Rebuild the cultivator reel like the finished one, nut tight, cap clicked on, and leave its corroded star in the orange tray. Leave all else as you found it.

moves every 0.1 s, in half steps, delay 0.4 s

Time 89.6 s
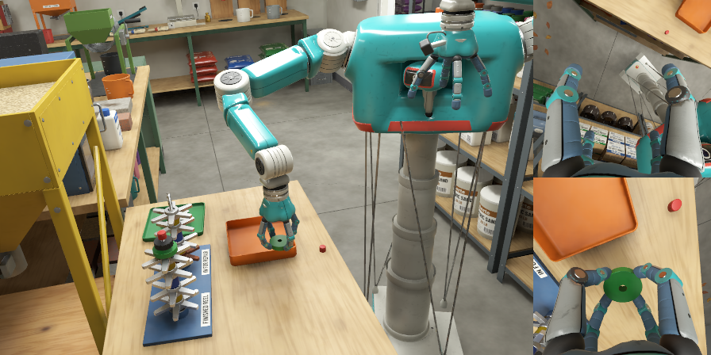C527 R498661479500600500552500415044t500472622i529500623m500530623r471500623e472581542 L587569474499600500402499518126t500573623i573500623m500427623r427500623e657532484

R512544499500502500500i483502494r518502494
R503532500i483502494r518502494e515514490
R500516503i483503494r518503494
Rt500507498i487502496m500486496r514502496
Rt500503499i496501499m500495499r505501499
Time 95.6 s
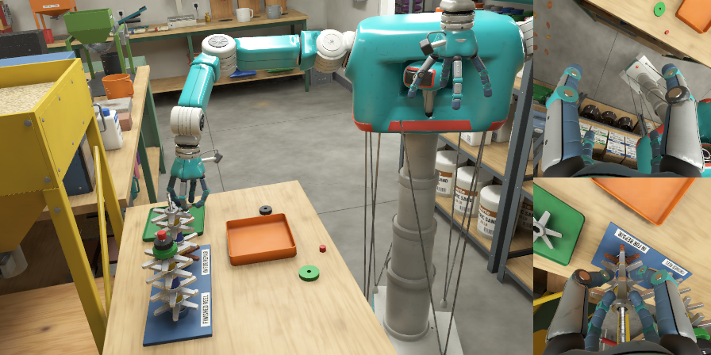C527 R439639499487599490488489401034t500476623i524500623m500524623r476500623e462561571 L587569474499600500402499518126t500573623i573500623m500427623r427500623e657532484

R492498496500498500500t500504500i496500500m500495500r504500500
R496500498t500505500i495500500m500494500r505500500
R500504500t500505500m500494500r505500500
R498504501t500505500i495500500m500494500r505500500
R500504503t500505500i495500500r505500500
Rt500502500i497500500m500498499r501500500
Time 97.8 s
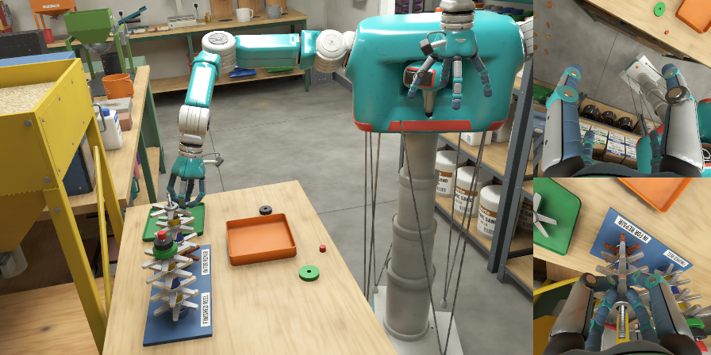C527 R438638498478596483491480402015t500487621i514500621m500516623r484500622e462560574 L587569474499600500402499518126t500573623i573500623m500427623r427500623e657532484

R501432502505500494500t500512493i483501490m499476485r523501485
R501450502504500495500t500514492i480501488m499473483r526501483
R501472502t500516491i478501486m499471480r528501481
Rt500517490i476501485m499470479r530501479
Ri476501485m499470478r530501479
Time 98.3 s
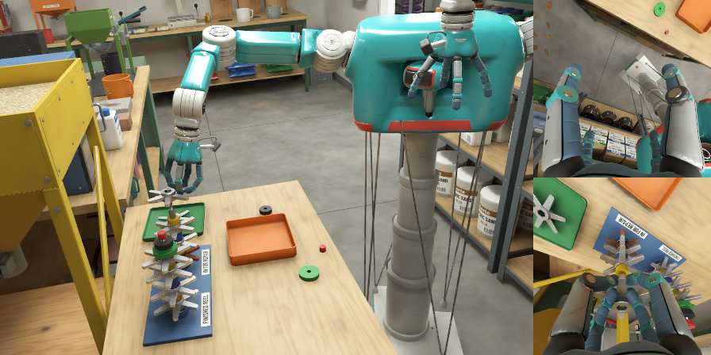C527 R437626498480597484491482402016t500486621i514500621m500516623r484500622e462555575 L587569474499600500402499518126t500573623i573500623m500427623r427500623e657532484

Ri477501485m498470479r529501479
Ri477501485m498470479r529501479
Ri477501485m498470479r529501479
Ri477501485m498470479r529501479
Ri477501485m498470479r529501479
R502496499i477501485m498470479r529501479
R516490488i477501485m498470478r529501479
R535484477i477501485m498470478r529501479e501500480
R557480462i477502485m498470478r529501479e502500472
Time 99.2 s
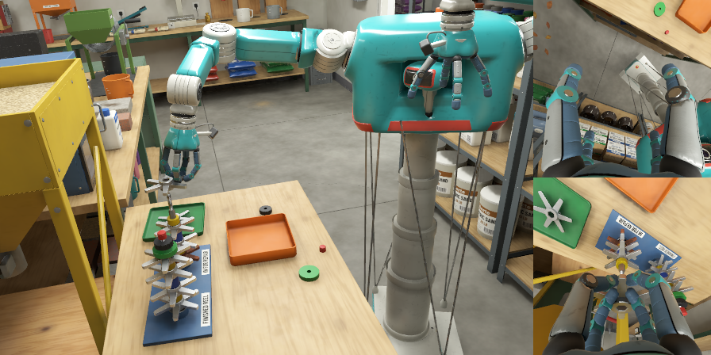C527 R438620498482597486490484402015t500487621i514500621m500516623r484500622e462554575 L587569474499600500402499518126t500573623i573500623m500427623r427500623e657532484

R571482452500502500500i477502485m498470478r529501479
R573502448t499516490i477502486m498470479r529502479
R570526450t499516490i477502486m497470479r529502479
R560552457t499516490i477502486m497470478r529502479
R552570466500502500500t499516490i477502485m497470478r530502478
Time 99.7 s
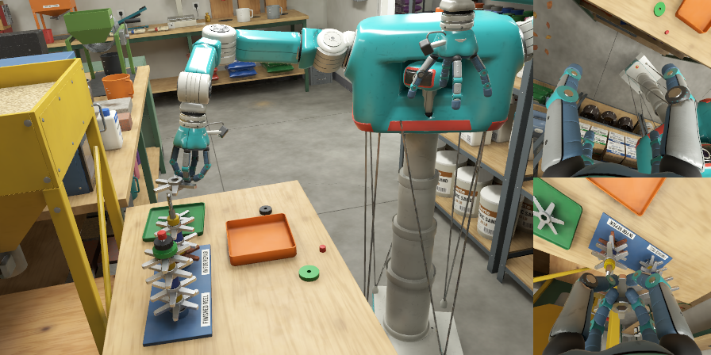C527 R446617491482597486490484402015t500487621i514500621m500516623r484500622e463554572 L587569474499600500402499518126t500573623i573500623m500427623r427500623e657532484

R547584469t499516490i477502485m497470478r530502478
R544590469t499516490i477502485m497470478r530502478
R542592470499500498500t499516490i477502485m497470478r530502478
R542590470499502498500t499516490i477502486m497470478r530502478e522554455
R544590472500502500500t499516490i477502486m497470478r530502478e527552451
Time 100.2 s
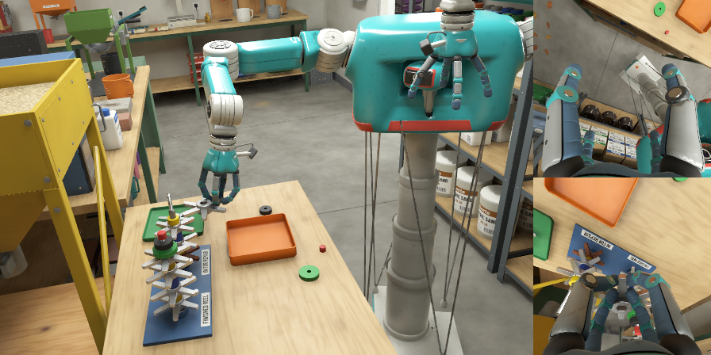C527 R463630479482597487489485402015t500487621i514500621m500516623r484500622e464563559 L587569474499600500402499518126t500573623i573500623m500427623r427500623e657532484

R544588469t499516490i477502486m497470478r530502478e532556452
R542588470t499516490i478502486m497470478r530502478e536558455
R537584473500502500500t499516490i478502486m497470478r530502478
R527576483t499516490i478502486m497470478r530502478
R517566490t499516491i478502486m497470478r530502478
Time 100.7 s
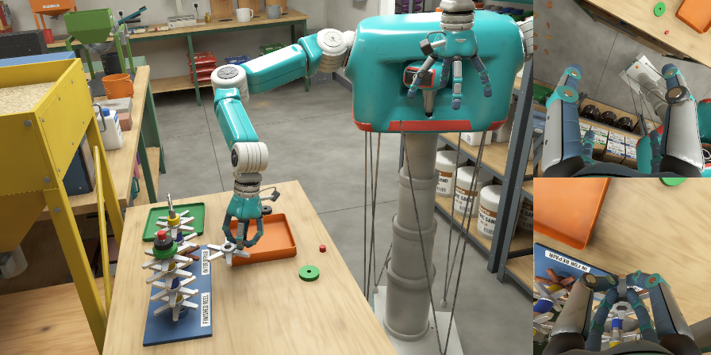C527 R475656471483598487488485402015t500487621i514500621m500516623r484500622e469577546 L587569474499600500402499518126t500573623i573500623m500427623r427500623e657531484

R508550497t499516491i478502486m497470478r530502478
R503532500t499516491i478502487m497470478r530502478
R501514502i478502487m497469478r530502478
Rt499512493i483502491m498476485r524502485
Rt500504498i494501497m499491496r509501496
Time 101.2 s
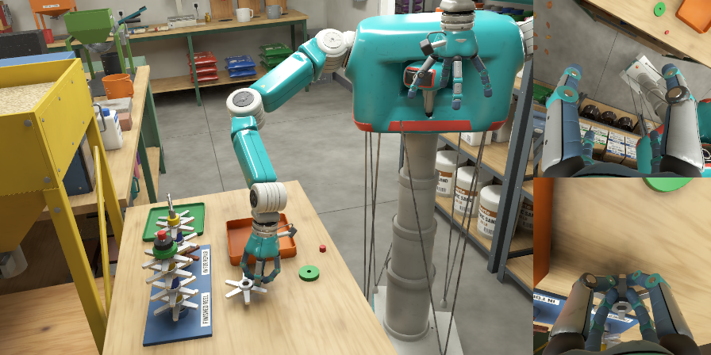C527 R483677465483598488487486402015t500487621i514500621m500516623r484500622e479592537 L587569474499600500402499518126t500573623i573500623m500427623r427500623e657532484

Rt500499500i501500500m500501500r499500500
Rt500498500i502500500m500502500r498500500
Rt500497500i502500500m500503500r497500500
Rt500497500i503500500m500503500r497500500
hold
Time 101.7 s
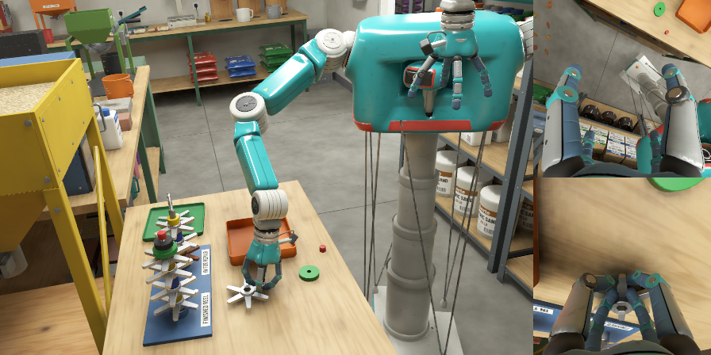C527 R483680465483598488487485402017t500486622i515500622m500516623r484500623e481595536 L587569474499600500402499518126t500573623i573500623m500427623r427500623e657532484

Rm500502500r498500500
Rr498500500
Ri500500499r499500500
hold
hold
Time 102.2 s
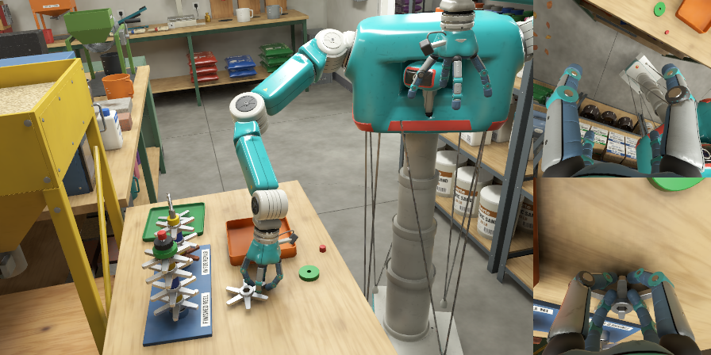C527 R483680465483598488487485402025t500482622i519500622m500520623r480500623e481594536 L587569474499600500402499518126t500573623i573500623m500427623r427500623e657532484

R507488507t500497500i503500501m500503500r498500500
R514476512t500496501i504500502
R512460514t500496501i504500502
R508446514i503500501r498500501
R501442522t500498500
R491444536t500499500
R478448555502500499500e460454548
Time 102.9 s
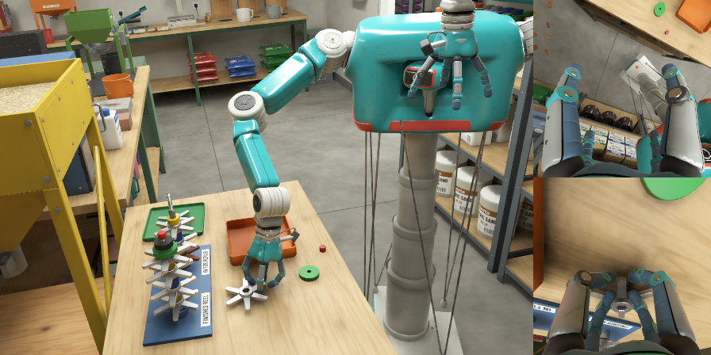C527 R484678466483598488487485402030t500479622i521500622m500522623r478500623e480593537 L587569474499600500402499518126t500573623i573500623m500427623r427500623e657532484

R465448569502500496500
R454446574
R443444572
R432444563503500498500
R422446556
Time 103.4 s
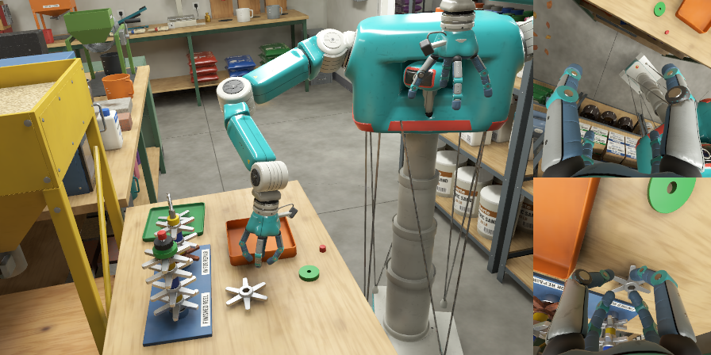C527 R483665474483598488487485402033t500477623i523500623m500524623r476500623e471584545 L587569473499600500402499518126t500573623i573500623m500427623r427500623e657532484

R412448543502500496500
R408452533
R409454528
R414458524502500499500
R431466517
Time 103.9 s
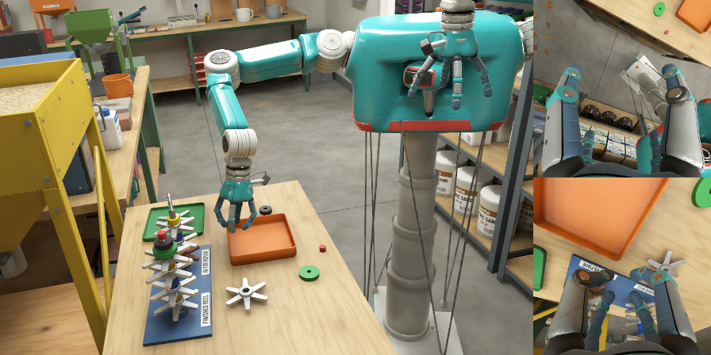C527 R466650492485598490486487402034t500477623i523500623m500524623r476500623e463569564 L587569474499600500402499518126t500573623i573500623m500427623r427500623e657532484

R455476512
R477488509500500500500
hold
R500498500
hold
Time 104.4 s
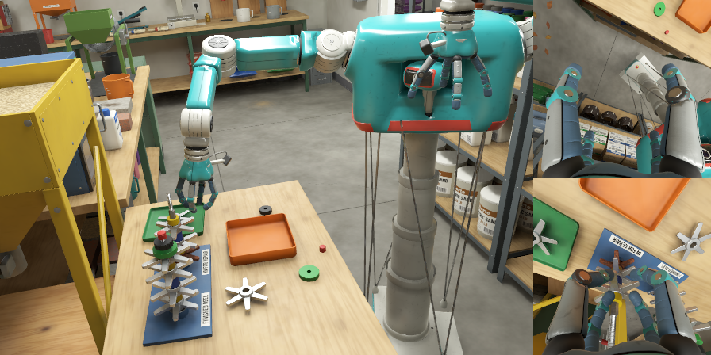C527 R443640499487599491486489402034t500477623i523500623m500524623r476500623e462562571 L587569474499600500402499518126t500573623i573500623m500427623r427500623e657532484

hold
hold
R500520503500498500500
R498540504500496500500
R497548502
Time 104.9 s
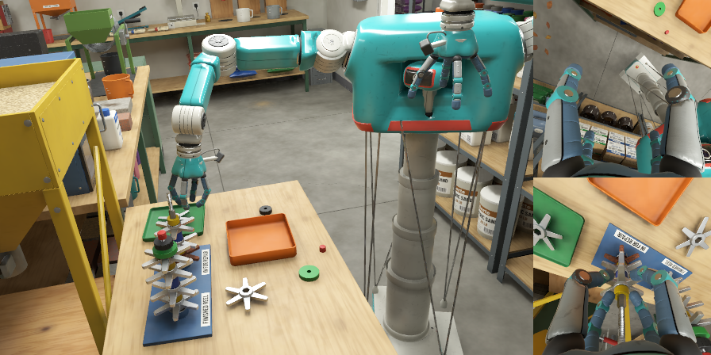C527 R440638499487599491486489402034t500477623i523500623m500524623r476500623e462561572 L587569474499600500402499518126t500573623i573500623m500427623r427500623e657532484

R497542500500498500500
R497524500
hold
hold
hold
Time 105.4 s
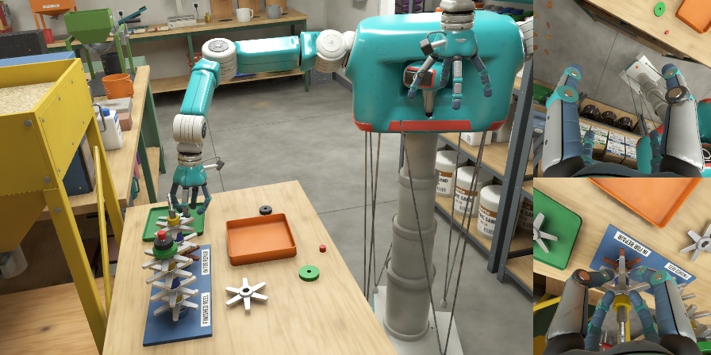C527 R440645499487599491488489401034t500477623i523500623m500524623r476500623e462565570 L587569474499600500402499518126t500573623i573500623m500427623r427500623e657532484

hold
R497498500e499494496
R493498497
R491496494500498500500
R492498496t500504500i496500500m500496500r505500500
R496500498i495500500m500495500r506500500
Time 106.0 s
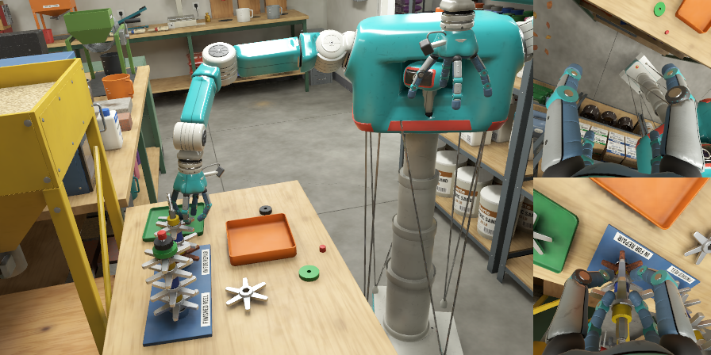C527 R439649499487599491489489401034t500477623i523500623m500524623r476500623e462567569 L587569474499600500402499518126t500573623i573500623m500427623r427500623e657532484

R498504501t500504500r506500500
R500506500t500504500i495500500m500495500r506500500
R501504502t500504500i495500500m500495500
R501502502t500504500m500501500r501500499
Rt500504498i493500496m500492496r509500495
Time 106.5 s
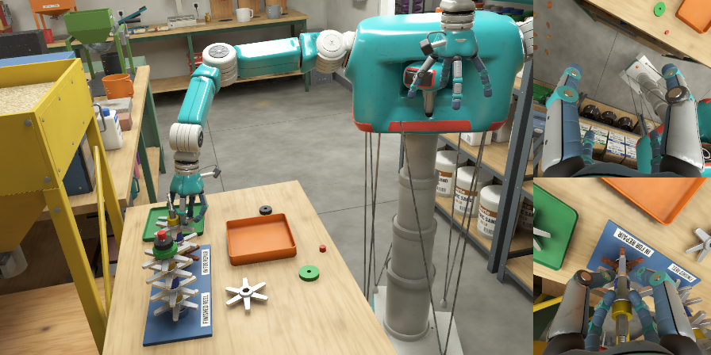C527 R438649498488599491489489401028t500479623i521500623m500521623r479500624e462567568 L587569474499600500402499518126t500573623i573500623m500427623r427500623e657532484

R500500503498500504500t500511493i482500489m500481489r521500488
R500498503493500507500t500517489i473500482m500472482r529500481
R500496503491500511500t500517489i474500482m500472481r530500480
R502494503489500513500m500472481
R501486502491500511500
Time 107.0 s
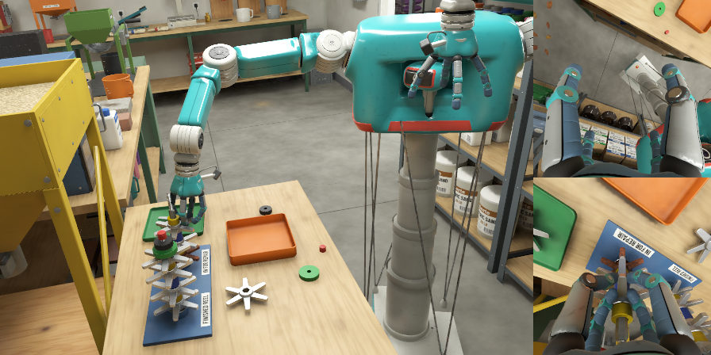C527 R438650498487599490489489401020t500484623i516500623m500518623r483500623e462568567 L587569474499600500402499518126t500573623i573500623m500427623r427500623e657532484

R501482502495500506500r530500479
Rm500471481r529500480
R500492500
hold
hold
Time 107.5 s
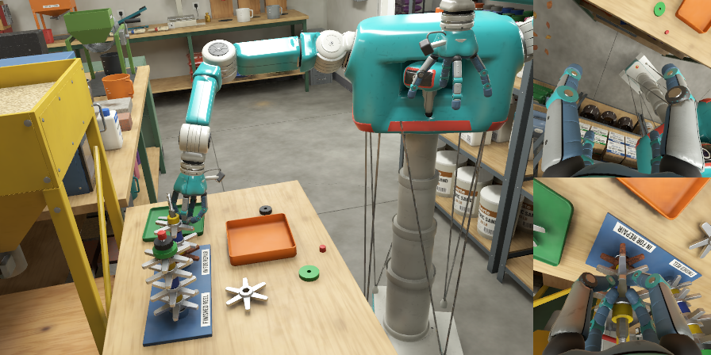C527 R438650498479596483491481402016t500487621i514500621m500516622r484500623e462565571 L587569474499600500402499518126t500573623i573500623m500427623r427500623e657532484

hold
R500474500
R501450502
R501428502
R501418502t500515491i476501484m499472480r530501479
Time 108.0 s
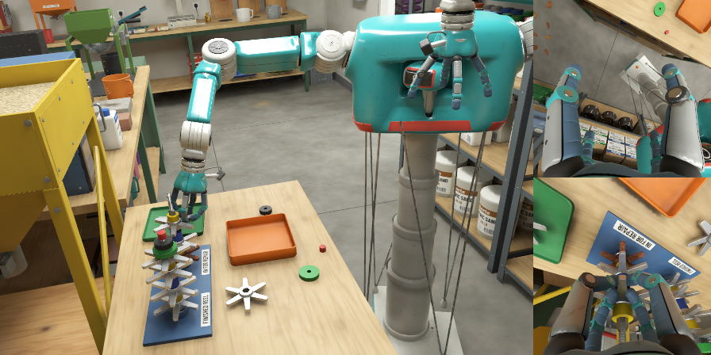C527 R438648498478596483491480402016t500487621i514500621m500516622r484500623e462564572 L587569474499600500402499518126t500573623i573500623m500427623r427500623e657532484

R501412502502500496500
R500414503505500494500
R500428503505500494500
R501448502504500495500
R501472502
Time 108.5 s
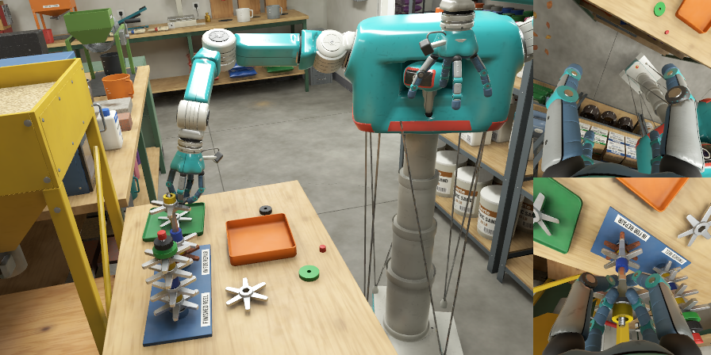C527 R438633498478596483491480402016t500487621i514500621m500516622r484500623e462558574 L587569474499600500402499518126t500573623i573500623m500427623r427500623e657532484

hold
R501496502
R501496502i476501484m499471480r530501479
Ri476501485m499471480r530501479
Ri476501485m499471480r530501479
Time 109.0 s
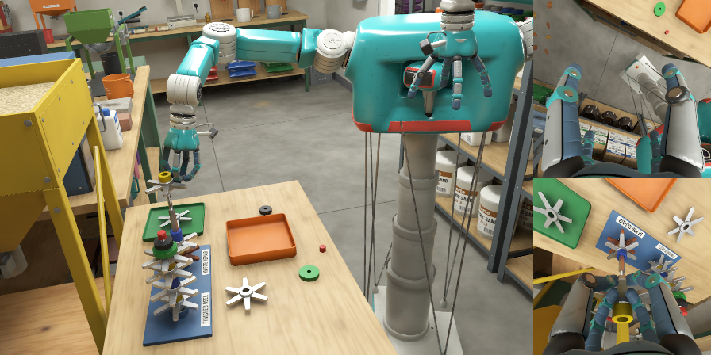C527 R438620498482597486490484402016t500487621i514500621m500516622r484500623e462553575 L587569474499600500402499518126t500573623i573500623m500427623r427500623e657532484

Ri476501485m499471480r530501479
Ri476501484m499471480r530501479
R501496504i476502484m499471479r530501478
R508492519i476502484m498471479r530501478
R518488539i476502484m498471479r530502478
R530482562498500501500i476502484m498471479r530502478
R538480581i476502484m498471479r530502478
R542492590i476502484m498471479r530502478
R542512590500502500500i476502484m498471479r530502478
R539538583i476502484m498471479r530502478
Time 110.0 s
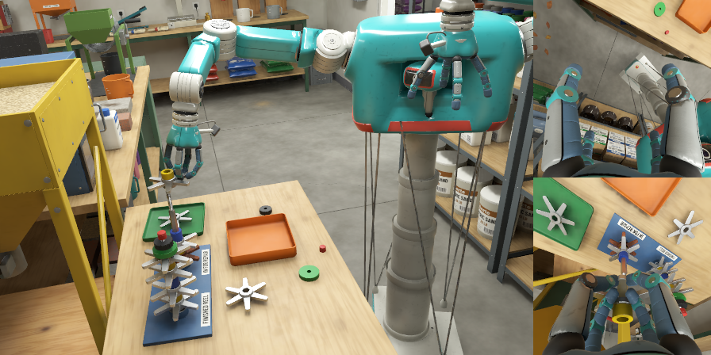C527 R439619502482597486490484402016t500487621i514500621m500516622r484500623e463551579 L587569473499600500402499518126t500573623i573500623m500427623r427500623e657532484

R535556573500502503500i476502484m498471479r530502478
R529570565i476502485m498471479r530502478
R526580557i476502485m498471479r530502478
R523584553i476502485m498471479r530502478
R523584553500502500500i476502485m498471479r530502478
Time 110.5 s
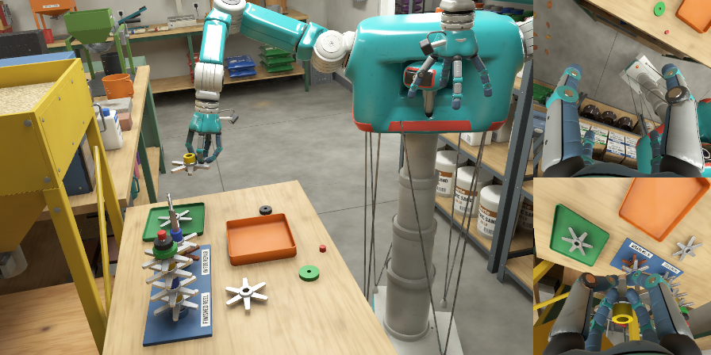C527 R450621524482597486489483402016t500487621i514500621m500516622r484500623e470535596 L587569474499600500402499518126t500573623i573500623m500427623r427500623e657532484

R523582553i476502485m498471479r530502478
R524582551i476502485m498471479r530502478
R524584551500500503500i476502485m498471479r530502478
R524582551t499514492i476502485m498471479r530502478
R522578548498502501500i477502485m498471479r531502478
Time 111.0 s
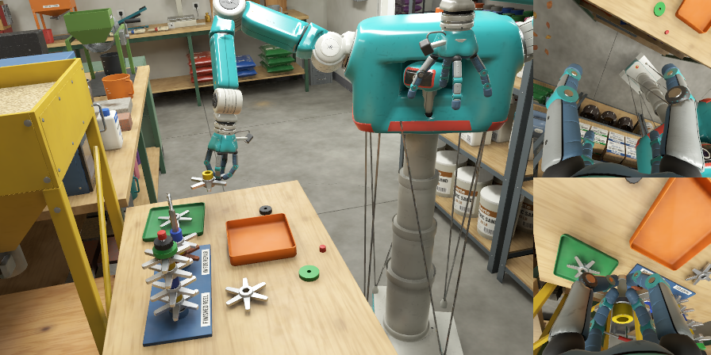C527 R457642540481597486488483402016t500487621i514500621m500516622r484500623e469536596 L587569474499600500402499518126t500573623i573500623m500427623r427500623e657532484

R518572543i477502485m498471479r531502478
R512566531i477502485m498471479r531502478
R507560517i477502486m498471479r531502478
R502544506i477503486m498471479r531502478
R501528502i477503485m498471478r531502477e496530491
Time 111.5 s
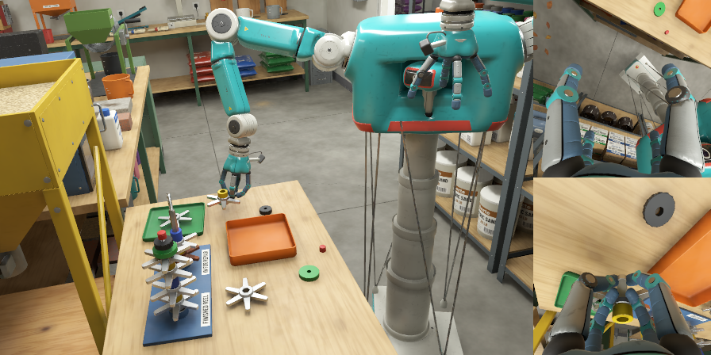C527 R464665554480597485488483402016t500487621i514500621m500516622r484500623e464548592 L587569474499600500402499518126t500573623i573500623m500427623r427500623e657532484

R500512500i477503485m498471478r531502477e497514490
Rt500511494i482502490m498477485r525502484
Rt500504498i494501497m499491496r509501496
Rt500499500i501500500m500501500r499500500
Rt500498500i502500500m500502500r498500500
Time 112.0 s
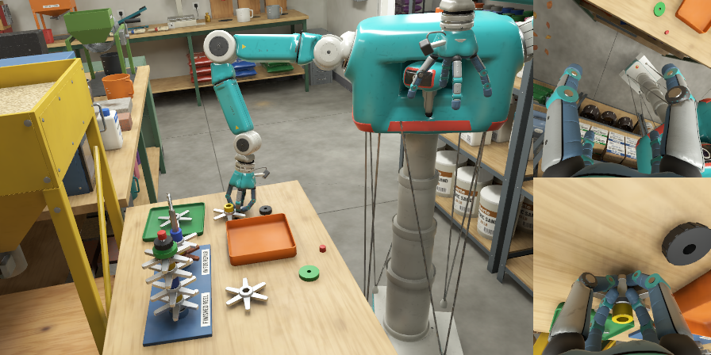C527 R466680558480597485487483402016t500486621i514500621m500516622r484500623e462561590 L587569474499600500402499518126t500573623i573500623m500427623r427500623e657532484

Rt500497500i502500500m500503500r497500500
Ri502500500m500503500
Rr498500500
hold
Rt500499500i501500500m500502501r498500500
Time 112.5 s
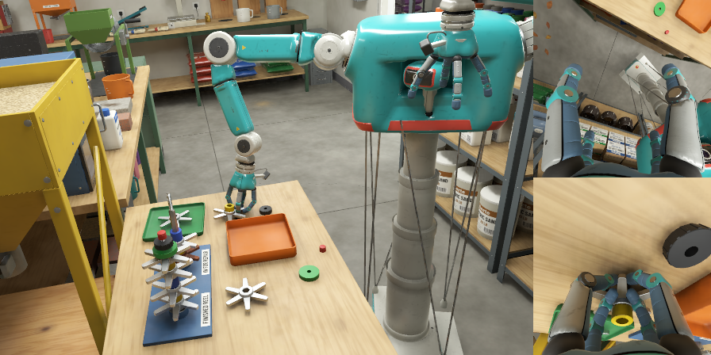C527 R466680558480597485487482402020t500484622i516500622m500517622r483500623e462561590 L587569474499600500402499518126t500573623i573500623m500427623r427500623e657531484

hold
Ri501500500m500502501
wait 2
R506490505t500499500i502500500m500504501r497500501
R513480511
R513466511t500498500i503500500r497500500
R509454506t500497501i504500501m500501500r498500500
R501450494t500496502
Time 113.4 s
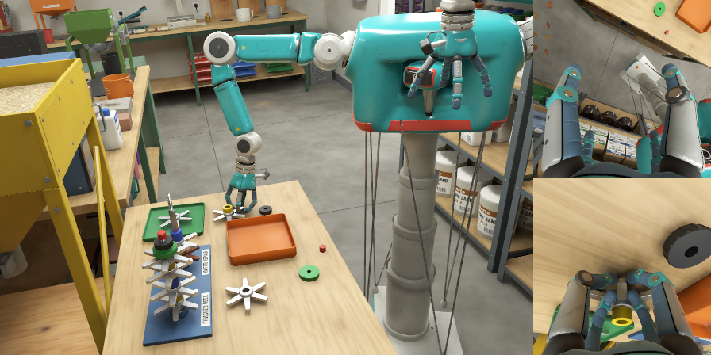C527 R466680558480597485487482402024t500482621i518500622m500520622r480500622e462561589 L587569474499600500402499518126t500573623i573500623m500427623r427500623e657531484

R494454482i503500501
R486464463502500499500t500498501
R477474447
R467474430502500496500t500499500
R461472417502500496500
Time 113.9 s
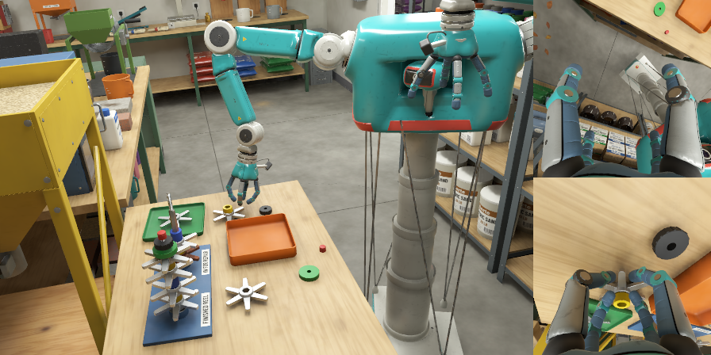C527 R468671559480597485487482402031t500479622i522500622m500523623r477500623e463553592 L587569474499600500402499518126t500573623i573500623m500427623r427500623e657531484

R459470411502500496500
R459470411502500496500
R459468411502500496500
R459470411502500496500
R459470411502500496500
